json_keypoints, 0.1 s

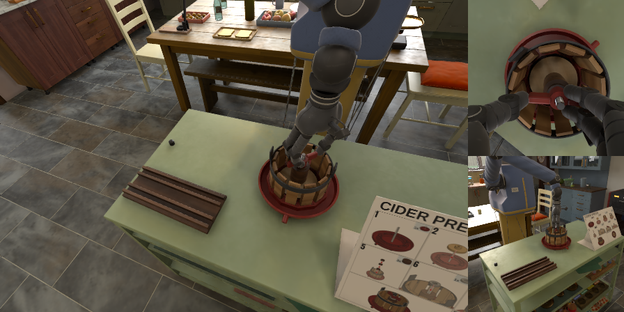R 708 39 158, 1 0 -100, 73 -68 1, 47, tips 0 -35 176, 15 34 177, -15 34 177. Camera 1145 64 652, -55 -34 -77, -43 90 -9
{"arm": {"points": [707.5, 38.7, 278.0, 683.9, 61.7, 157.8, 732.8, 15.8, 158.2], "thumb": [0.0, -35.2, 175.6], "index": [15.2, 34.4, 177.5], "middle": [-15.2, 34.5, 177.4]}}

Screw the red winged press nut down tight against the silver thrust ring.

{"arm": {"points": [710.8, 40.7, 268.2, 695.1, 62.1, 148.3, 726.4, 20.2, 148.1], "thumb": [0.0, -3.0, 164.0], "index": [15.2, 8.6, 169.8], "middle": [-15.2, 8.6, 170.5]}}
